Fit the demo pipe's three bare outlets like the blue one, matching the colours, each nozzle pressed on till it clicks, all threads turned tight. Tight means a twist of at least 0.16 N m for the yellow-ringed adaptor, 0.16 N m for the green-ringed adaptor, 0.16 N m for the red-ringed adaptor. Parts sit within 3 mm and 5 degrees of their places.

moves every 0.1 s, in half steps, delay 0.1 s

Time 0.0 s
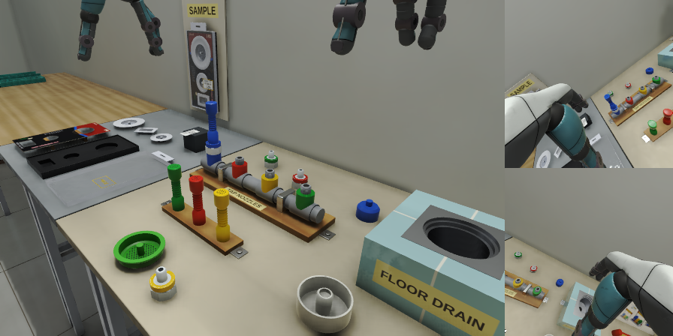C526 R536506348500600500578500563119t521486652i530630654m506630655e562487231 L436518423501600500422501437119t521514652i530370654m506370654e314513386

hold
B500499500
B501495500
B501490500
B502484500
B502478500
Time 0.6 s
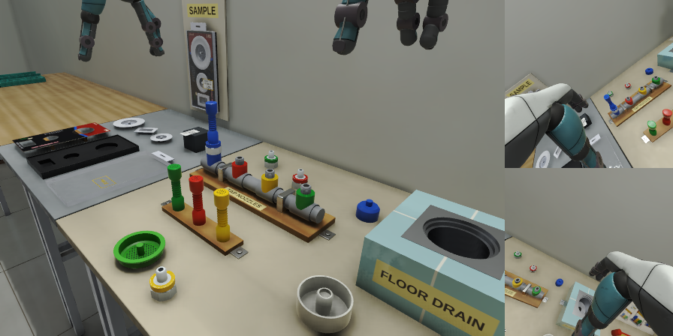C526 R537506347500600500577500563119t521486652i530630654m506630655e565487229 L437518422501600500422501437119t521514652i530370654m506370654e316513384

B503473500
B503470500
B503467500
B503464500
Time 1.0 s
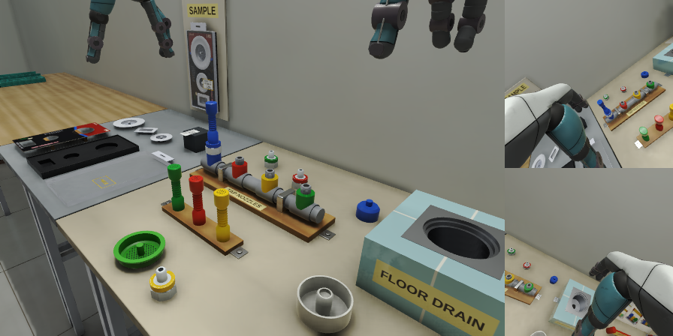C526 R547506337500600500578500563119t521486652i530630654m506630655e573487221 L447518413501600500422501437119t521514652i530370654m506370654e324513375

B504462500
B504460500
B504460500
B504460500
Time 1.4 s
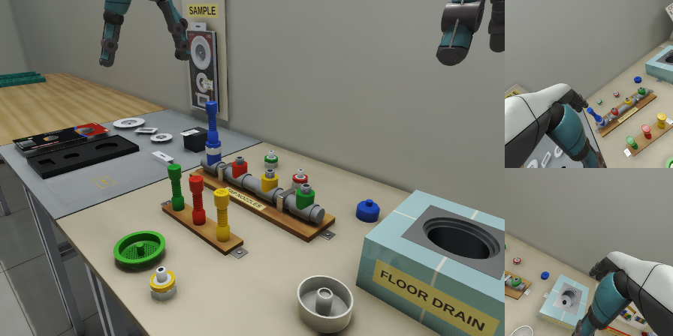C526 R557506328500600500578500563119t521486652i530630654m506630655e584487210 L456518403501600500422501437119t521514652i530370654m506370654e335513364

B504461499
B504462499
B503465500
B503469500
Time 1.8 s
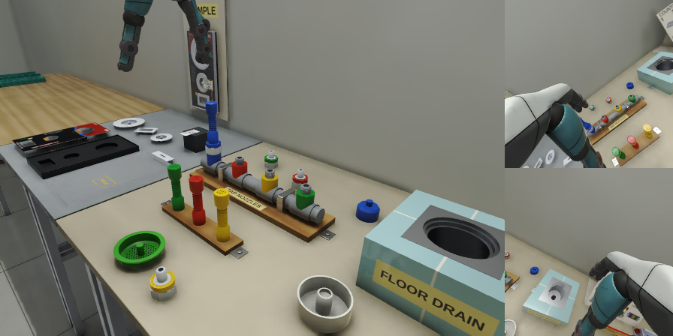C526 R568506316500600500578500563119t521486652i530630654m506630655e595487199 L468518392501600500422501437119t521514652i530370654m506370654e346513353

B503473500
B503477500
B502481500
B501486500
